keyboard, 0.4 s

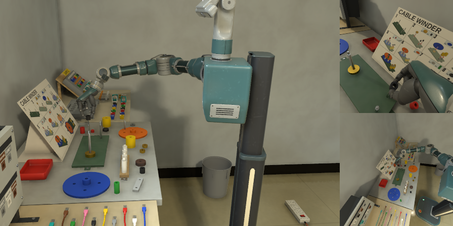R -379 507 1403, 14 94 -30, -89 -1 -45, 9, tips 16 29 124, 16 59 125, 7 45 63, -10 42 56, -22 42 51. Base. Camera 1456, 1 32 95, 100 -3 0

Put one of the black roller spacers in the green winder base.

> a1 f6 w1 x9
